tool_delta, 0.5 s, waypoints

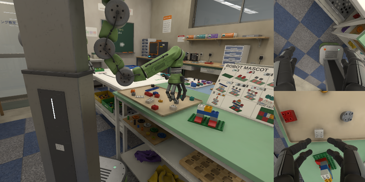R 235 292 789, 7 99 -12, 84 0 55, 42, tips 18 -29 146, 18 29 146, -18 29 146, -18 -29 146. L -426 213 1182, 0 100 0, 96 0 -27, 126, tips 18 74 147, 18 -74 147, -18 -74 147, -18 74 147. Base. Camera 369, 0 30 95, 100 -1 0

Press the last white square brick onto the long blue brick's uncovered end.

R507499543499501500494t500505500i500495500m500495500r500505500 L500500500500500500500 B500500500
